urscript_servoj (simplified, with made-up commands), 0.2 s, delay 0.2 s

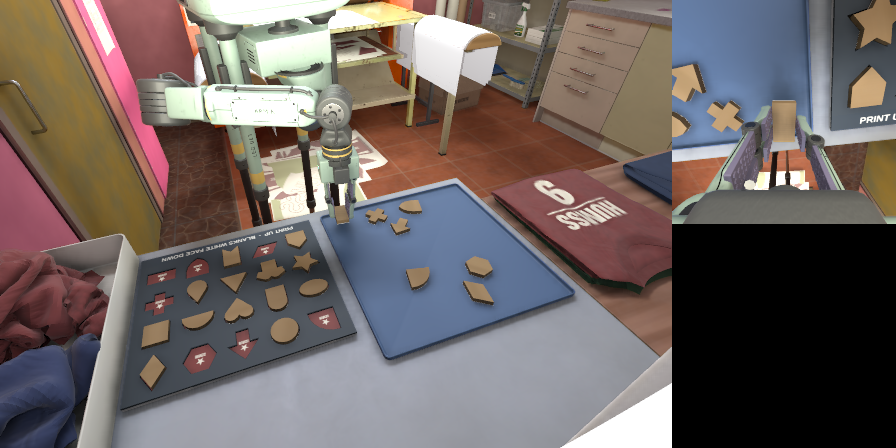R joints 84 106 -75 138 112 -87 74, 527 -58 56, 0 0 -100, -32 -95 0, 29. Torso joints 596. Base. Camera 1099 -360 558, -68 34 -65, 49 87 -5
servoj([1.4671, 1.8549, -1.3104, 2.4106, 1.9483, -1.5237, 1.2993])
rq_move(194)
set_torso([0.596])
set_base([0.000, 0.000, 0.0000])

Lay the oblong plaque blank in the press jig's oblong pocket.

servoj([1.7010, 1.7267, -1.2634, 2.3288, 1.8956, -1.6813, 0.5820])
rq_move(207)
set_base([0.000, 0.000, -0.0002])
